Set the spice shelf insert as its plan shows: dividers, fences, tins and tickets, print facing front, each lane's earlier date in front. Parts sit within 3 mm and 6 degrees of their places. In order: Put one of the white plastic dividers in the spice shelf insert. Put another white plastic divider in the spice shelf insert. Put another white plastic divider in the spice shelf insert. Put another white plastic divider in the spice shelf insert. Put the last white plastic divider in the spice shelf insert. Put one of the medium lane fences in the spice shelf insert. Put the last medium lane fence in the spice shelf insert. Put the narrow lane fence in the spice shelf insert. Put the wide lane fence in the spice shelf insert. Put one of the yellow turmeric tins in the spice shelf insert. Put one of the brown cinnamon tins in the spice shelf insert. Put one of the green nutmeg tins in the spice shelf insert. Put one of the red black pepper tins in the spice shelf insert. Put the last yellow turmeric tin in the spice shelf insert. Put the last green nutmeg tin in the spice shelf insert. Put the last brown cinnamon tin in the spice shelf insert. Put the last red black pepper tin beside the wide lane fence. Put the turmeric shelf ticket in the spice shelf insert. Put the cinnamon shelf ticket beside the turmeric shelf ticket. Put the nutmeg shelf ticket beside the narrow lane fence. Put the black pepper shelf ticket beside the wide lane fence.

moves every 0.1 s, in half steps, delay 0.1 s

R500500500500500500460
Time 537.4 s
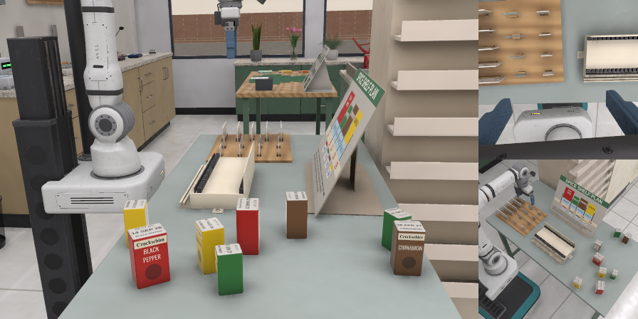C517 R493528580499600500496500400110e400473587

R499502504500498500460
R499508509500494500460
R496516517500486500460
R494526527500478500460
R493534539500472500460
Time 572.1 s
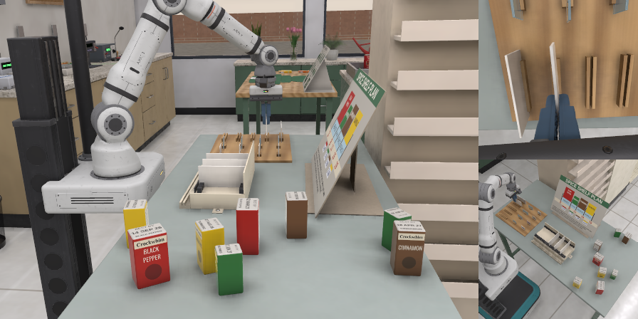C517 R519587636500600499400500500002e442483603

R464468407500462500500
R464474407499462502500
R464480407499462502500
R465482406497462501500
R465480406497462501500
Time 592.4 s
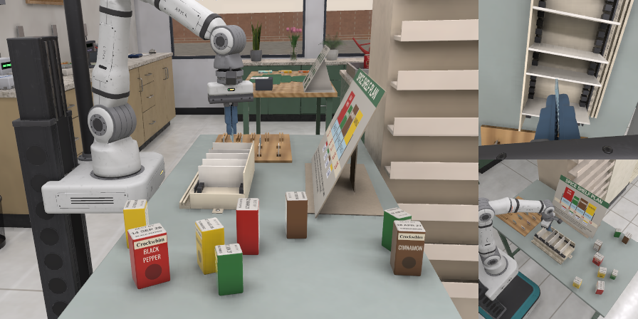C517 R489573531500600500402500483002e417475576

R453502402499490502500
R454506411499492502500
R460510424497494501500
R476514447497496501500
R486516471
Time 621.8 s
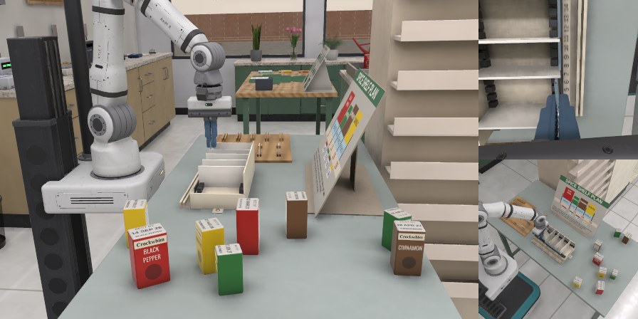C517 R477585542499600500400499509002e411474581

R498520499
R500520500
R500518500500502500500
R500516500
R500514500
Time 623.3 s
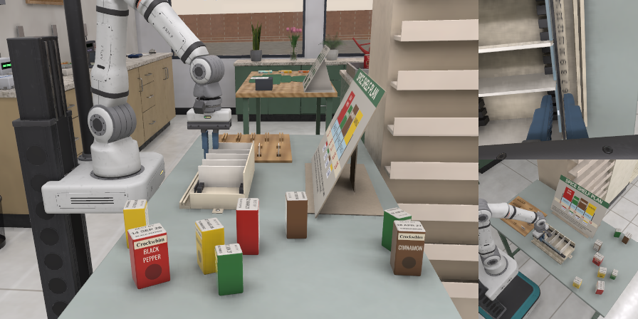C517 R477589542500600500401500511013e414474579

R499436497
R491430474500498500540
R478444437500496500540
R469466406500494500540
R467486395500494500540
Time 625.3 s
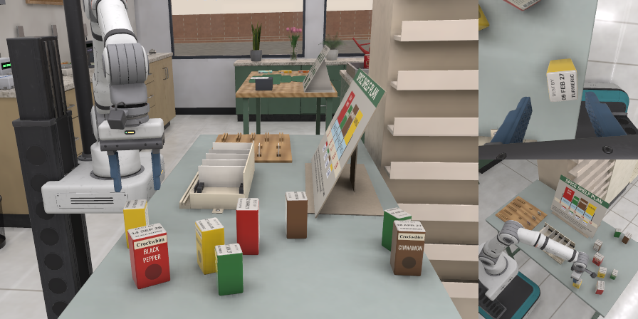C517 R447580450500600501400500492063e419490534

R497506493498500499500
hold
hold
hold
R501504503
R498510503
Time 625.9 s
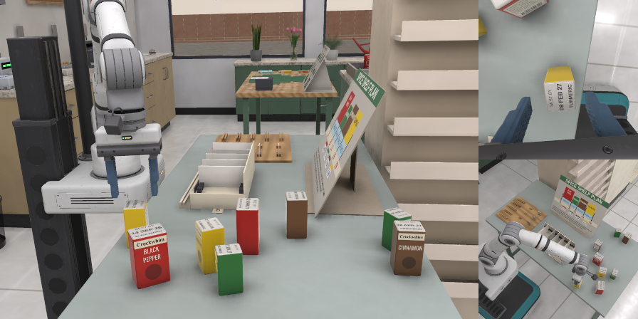C517 R447581450500600500400500492063e419490533

R498518503
R496526502502498501500
R499530502
R499530502500500500500
R499524502
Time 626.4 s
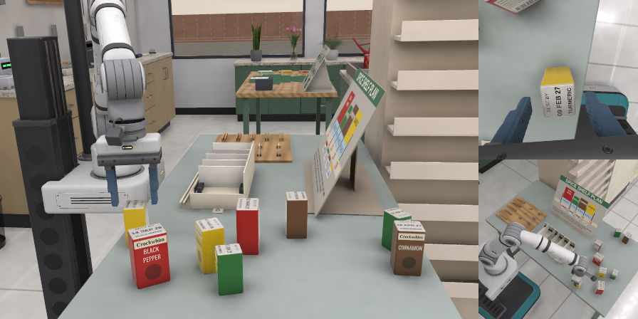C517 R446587451500600501400500491063e420492532

R500514500
R501506498
hold
R500498500500500500467
hold
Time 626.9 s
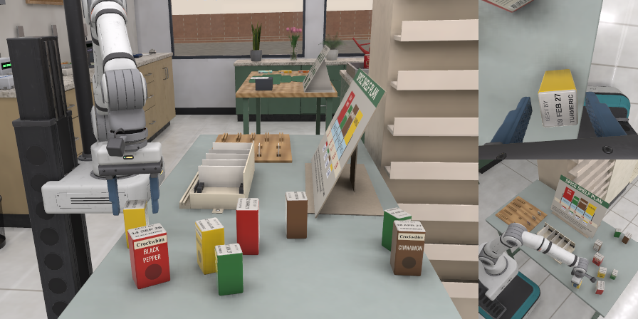C517 R446589451500600500400500491063e420492531

R500500500
hold
hold
hold
R500498500
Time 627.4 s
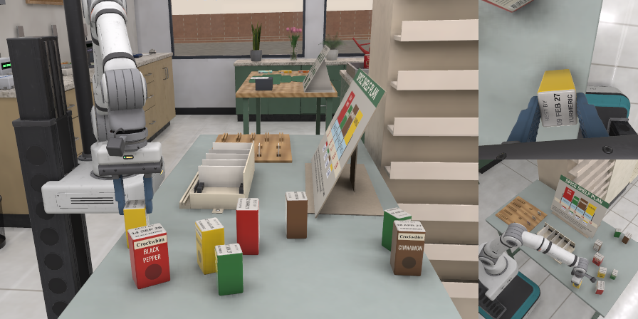C517 R446589451500600500400500491039e420492531

R500488500
R502474504
R513456516500502500500
R526442532500504500500
R543442554500506500500
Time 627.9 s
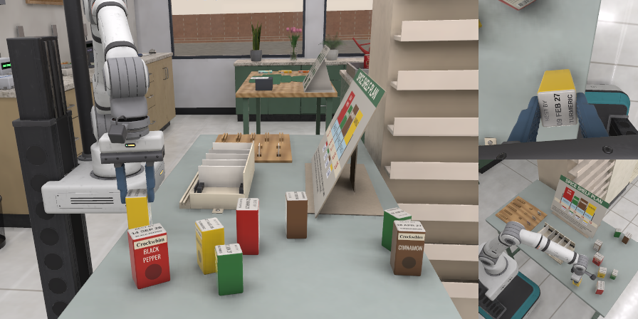C517 R449581454500600500400500493039e420489536

R556448570500506500500
R563458577500506500500
R565462578500508500500
R565466578503508499500
R567466580503508499500
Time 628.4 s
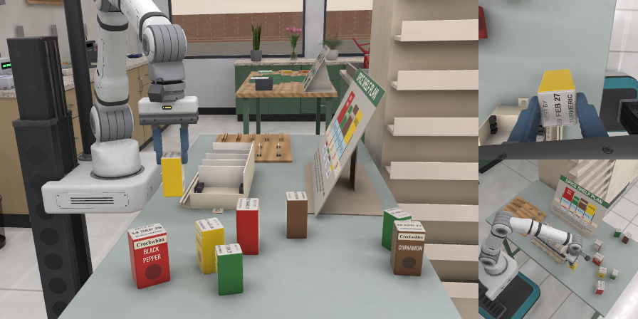C517 R468568476499600500400499500039e422482551

R567466580500508500500
R566466581500508500500
R566468581501508498500
R565472578501508498500
R560486572501506498500
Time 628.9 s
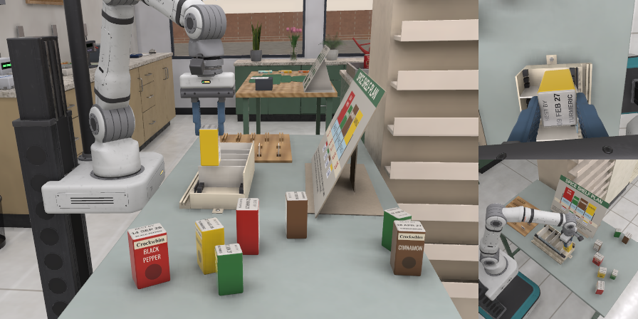C517 R486560498499600500400499508039e423479562

R552502562500506500500
R532514539
R515520517
R502514504
hold
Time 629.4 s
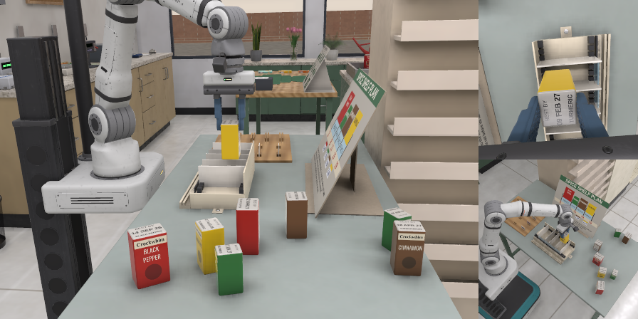C517 R492564505499600500401499510039e425479565

hold
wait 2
R501508498
R501518496501500498500
R501530496
R498538499
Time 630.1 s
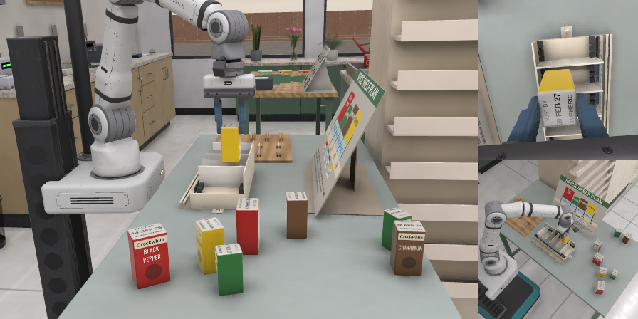C517 R492567504500600500401500510039e426479564

R499544502
R500544500
R502536501
R503526499
R503518499
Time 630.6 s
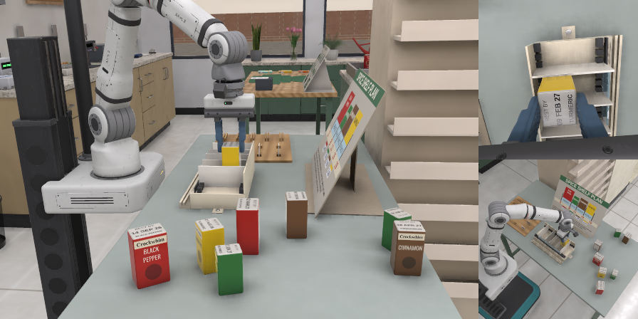C517 R492577504500600500401500510039e429480561

R503514499
R502508501
hold
hold
R500504500502500501511
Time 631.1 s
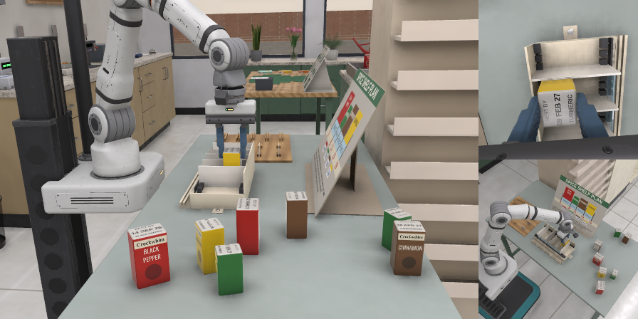C517 R492579504500600500400500510039e430481561

hold
hold
hold
hold
hold
R500492500
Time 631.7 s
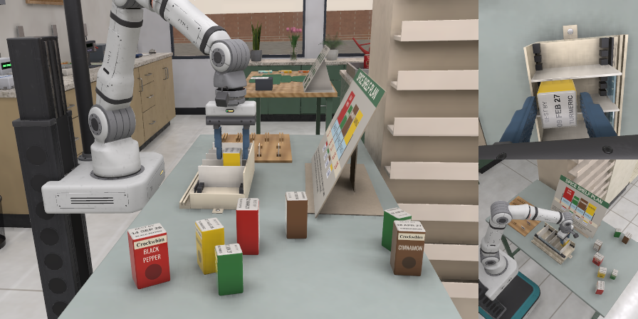C517 R492580504499600501400499510050e430481560

R500484500
R500468500
R500448500
R500434500
R500430500
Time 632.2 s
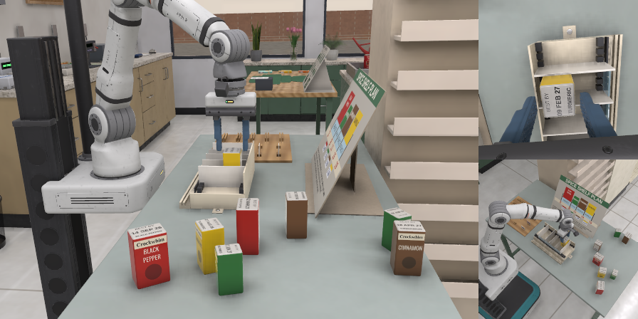C517 R492571504499600501400499510050e427480563

R500442500
R500460500
R500478500
hold
hold
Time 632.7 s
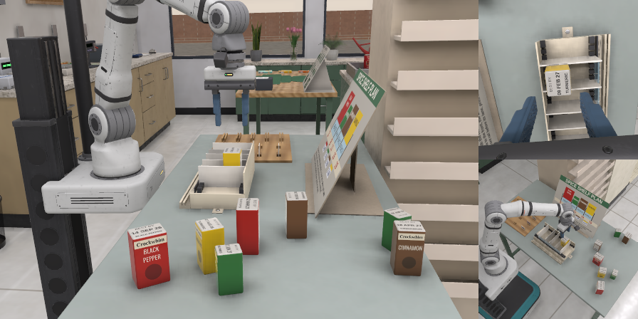C517 R492560504499600501401499510050e426479565

hold
R500498500
R500488500e499488502
R500474500e499472502
R500462500e499460502
R500454500e499456502
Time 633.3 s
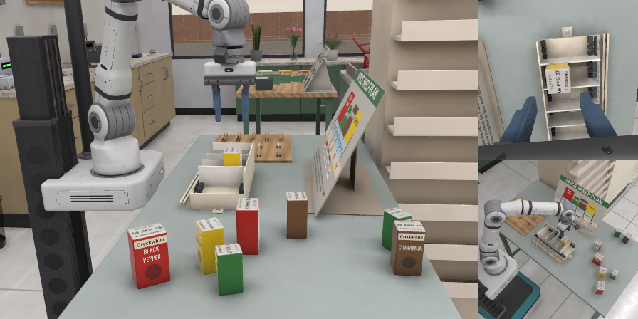C517 R492556504499600501401499510050e426474565

R500444500e496456502
R500448500e496458502
R500460500e499460502
R500464500e500460500
R500460500e499458502
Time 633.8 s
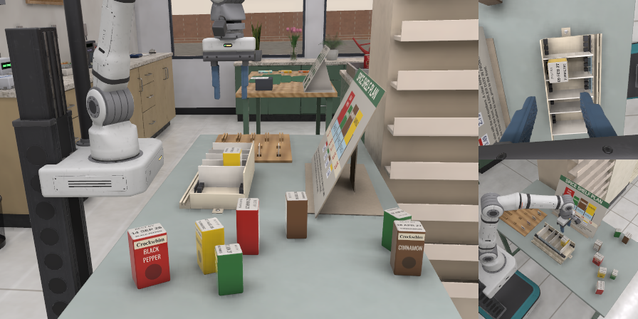C517 R492543504499600501401499510050e425462565

R500458500e499458502
R500460500e499458502
R500458500e499458502
R500458500e499458502
R500460500e499458502
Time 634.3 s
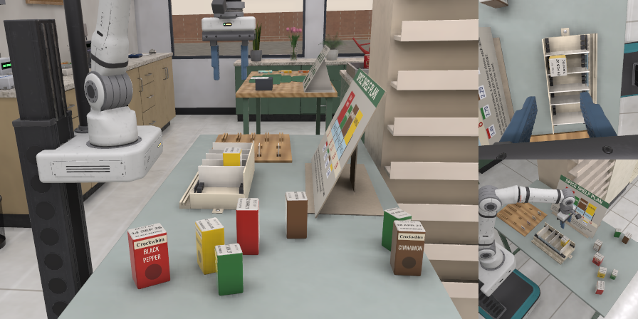C517 R492530504499600501401499510050e425451565

R500460500e499458502
R500462500e500458500
R498470499e501458498
R498484499e500472500
hold
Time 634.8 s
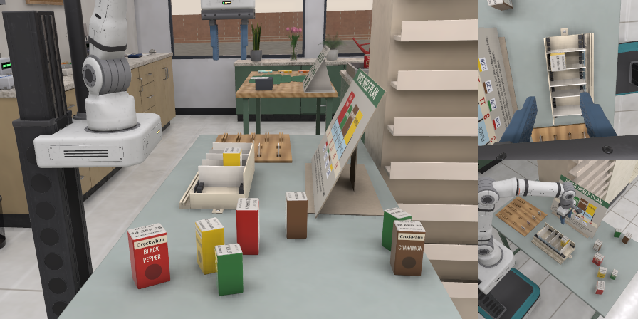C517 R492522504499600501401499510050e426441565

hold
hold
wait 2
B500500502
B500500506
B500500514
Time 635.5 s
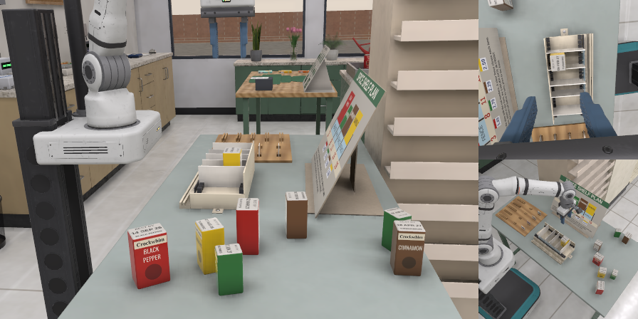C517 R492522504499600501401499510050e426441565

B500500525
R502498501 B500500535
B500500545
R501500503 B500501553
R499500502 B500501563
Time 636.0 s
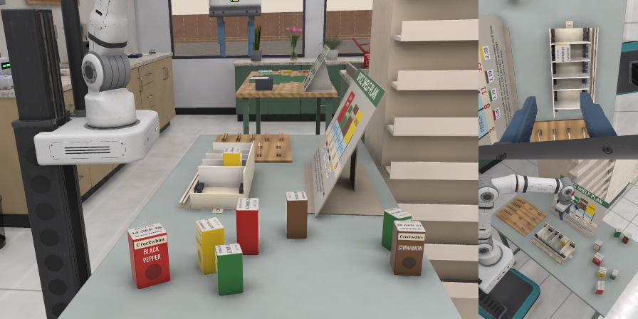C517 R498522512499600501400499503050e427441568

B501501571
R502500501 B500502579
R502500501 B500502587
R500500500 B500503594
B500504601
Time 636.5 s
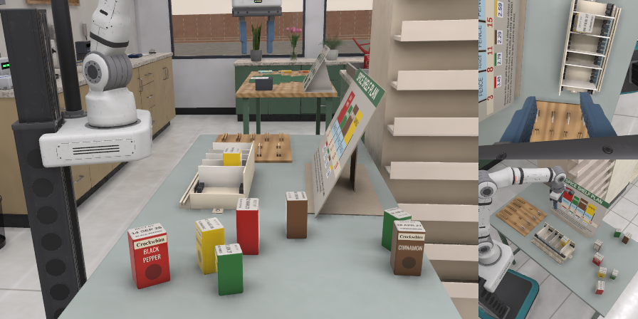C517 R512522538499600501402499481050e431441576

R501500503 B499504608
B500506614
B501508616
B501508619
R500500500 B500508621
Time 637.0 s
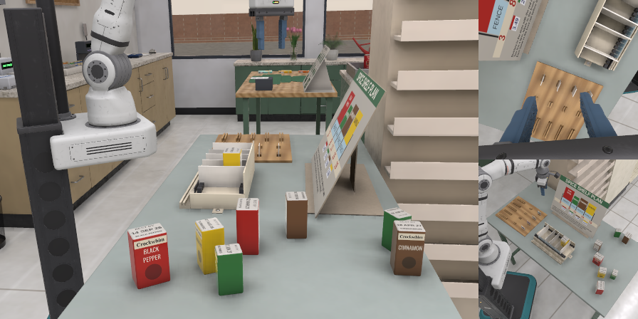C517 R521522571499600500410499457050e433441588

B502511620
B502513618
B497508616
B499512615
B502518600
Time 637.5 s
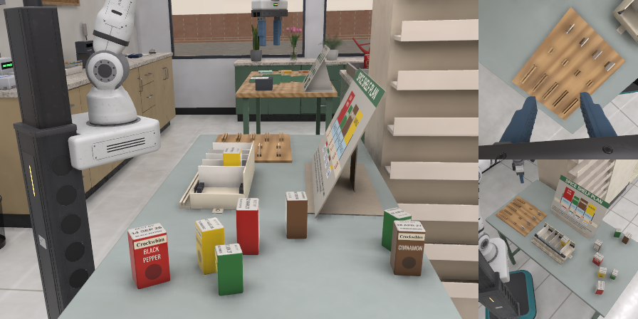C517 R520522615499600500430499428050e430441604

B500514594
R505500489 B498513593
R505498482 B501519583
B499520576
B496516576
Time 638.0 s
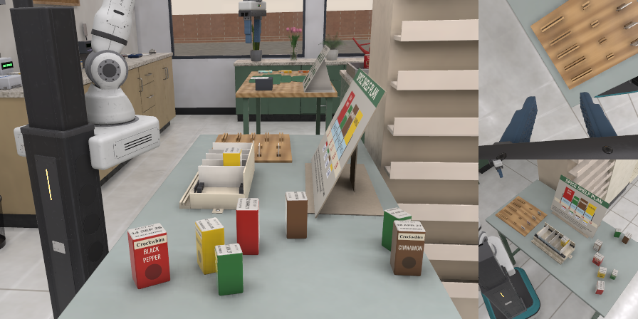C517 R506522656499600499454499411050e426441616

B496519575
B497523565
B496522563
R506500492 B497523560
B499526542
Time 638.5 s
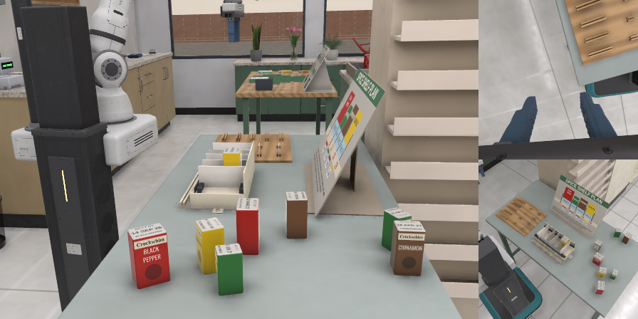C517 R491522678499600500474499403050e420441623

R493502510 B497526527
R503500495 B496525523
B496526517
B496527513
B494527509
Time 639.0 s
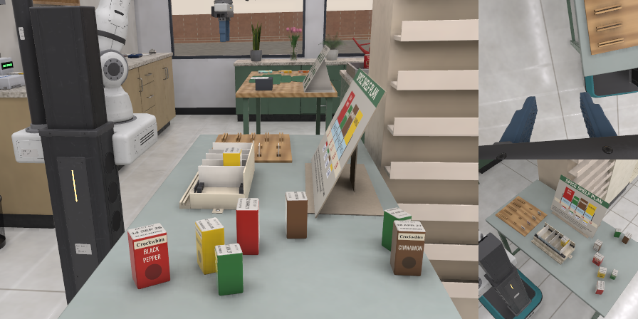C517 R484522686499600499481499402050e419441625

B490527508
R501498496 B484526507
B478525510
B473525511
B468524511
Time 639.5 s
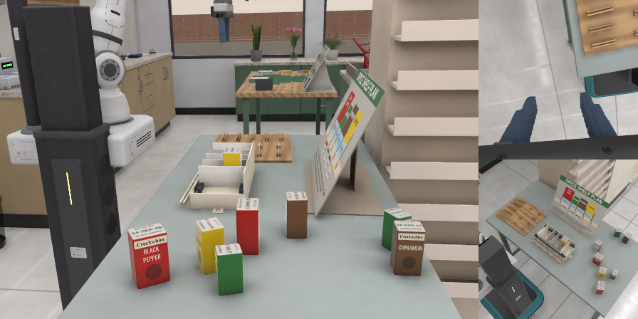C517 R485522675499600499479499402050e418441615

B462523510
B457522509
B453521509
B449520508
B446519507
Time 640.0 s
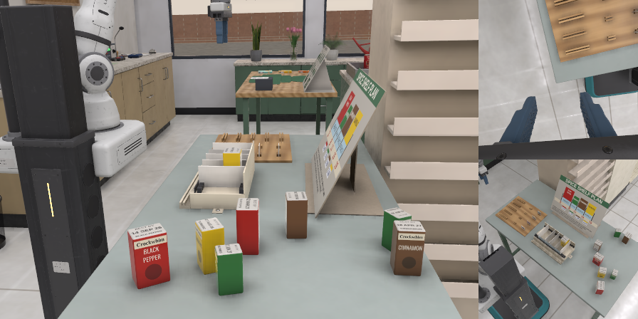C517 R483522649499600499476499403050e414441591

B443519506
B441518506
B440517506
B440516506
R503500499 B440515505
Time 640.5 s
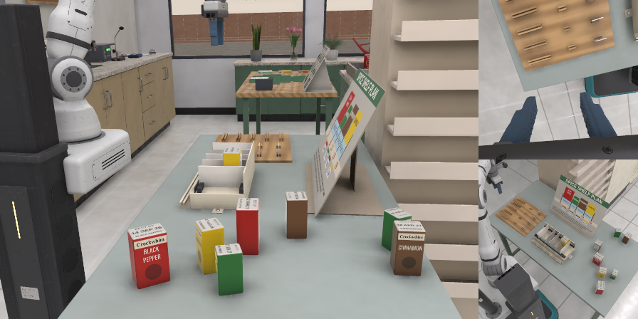C517 R480522615499600499473499404050e409441559

B440514505
B442513505
B444513506
B447512506
B450512506
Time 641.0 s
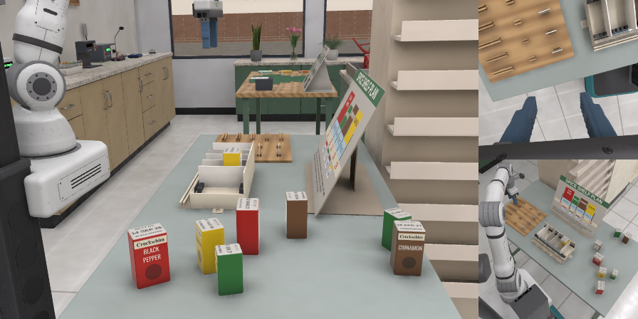C517 R477522585499600499470499405050e403441529

B455511507
B459510509
B464510510
B469510511
B475510512
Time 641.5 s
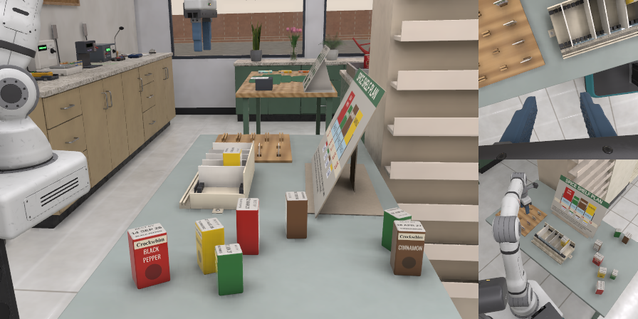C517 R473522559499600500467499406050e399441508

B481510513
B488510514
B494510514
hold
hold
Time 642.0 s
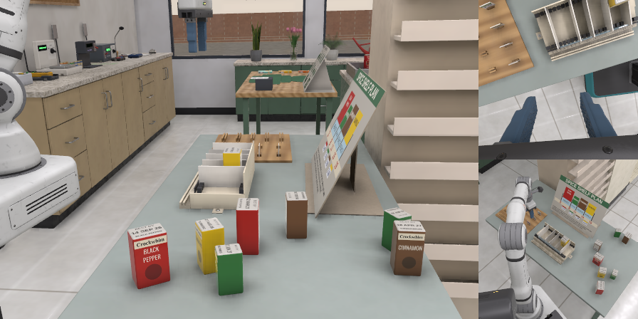C517 R471522555499600500468499405050e397441504

hold
hold
hold
hold
R507504490 B500500500
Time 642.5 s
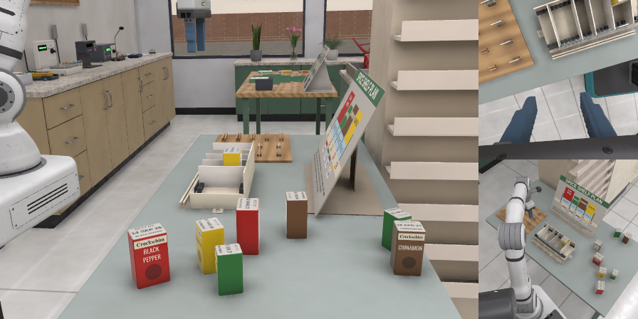C517 R471522556499600499469499405050e397441504

R516508477499498497500
R530516460
R540520445499498494500
R550526430500498493500
R557530420498496492500
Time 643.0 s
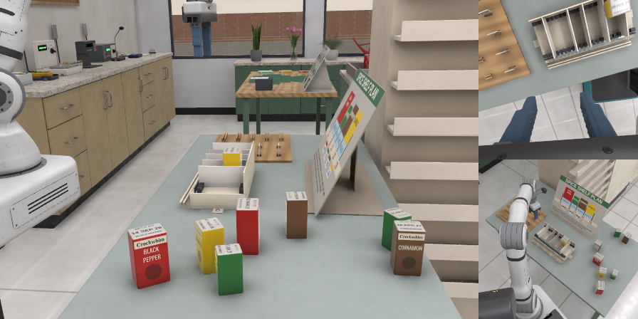C517 R479527544503600499470500405050e400441501

R562532416498496492500
R562532416498496492500
R559532417498496492500
R559532417498496492500
R562532416498498492500
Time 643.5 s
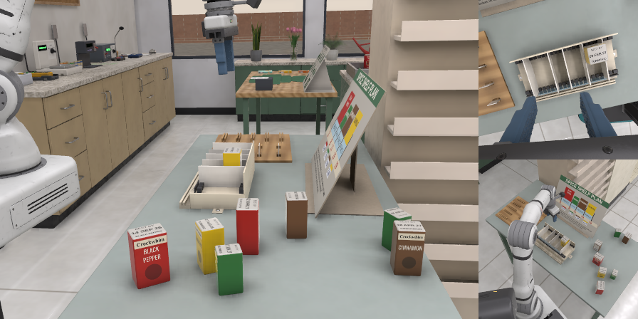C517 R494535523509600499474501404050e407443496

R562532416498498492500
R562532416498496492500
R560532415497496491500
R562532416497496491500
R561532418498496492500
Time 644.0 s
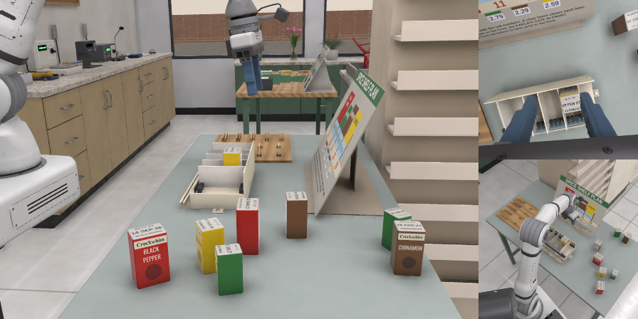C517 R510544500516599498477502403050e418447490

R561532418497496493500
R562532416496498492500
R562532416497498491500
R559532417498496492500
R559532417498496492500
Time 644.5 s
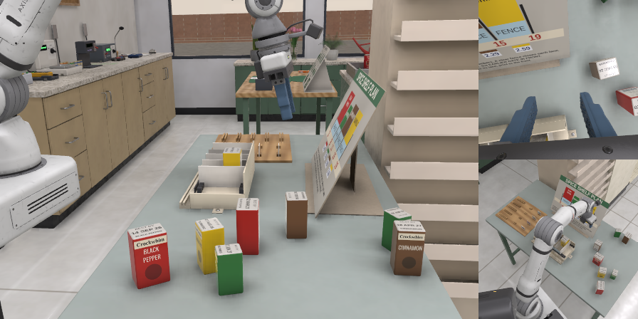C517 R527553478523597497480502402050e431456482

R562532416498496492500
R562532416498496492500
R561532418497498491500
R559530417497498491500
R561530418498496492500
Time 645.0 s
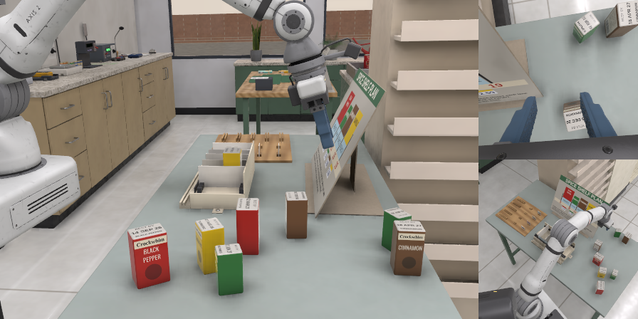C517 R545562453531595497484502401050e443468471

R562532416498496492500
R562532416496498492500
R561532418496498492500
R560532420498496492500
R554534428498496492500
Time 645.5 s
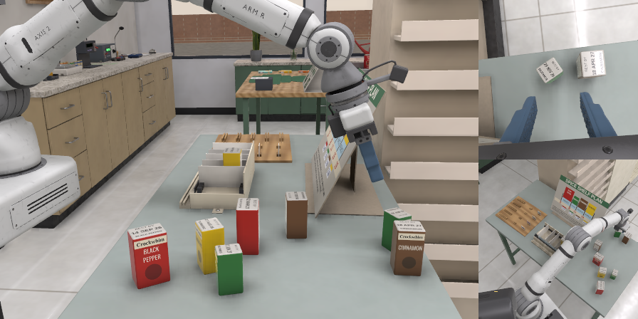C517 R561571430537593496488501401050e455488459

R545532438497498493500
R530526463
R515520481499500497500
R506510495
R501504498
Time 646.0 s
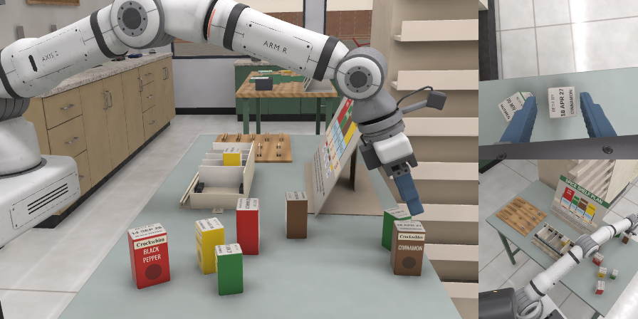C517 R568578421540592496489500401050e459501454

hold
hold
R499504502
R497512501
R496524499499502502500
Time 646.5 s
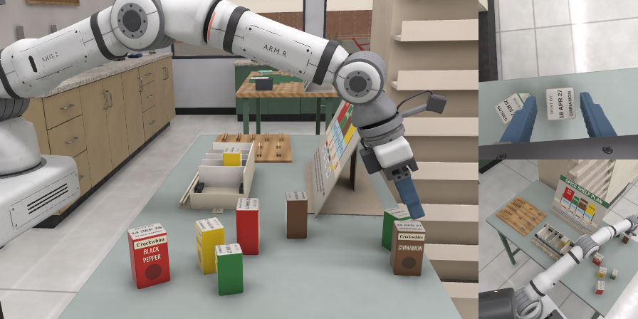C517 R567580420540592495489500401050e459501454

R492534497
R494538501
R496536499502500501500
R498528499
R500518500
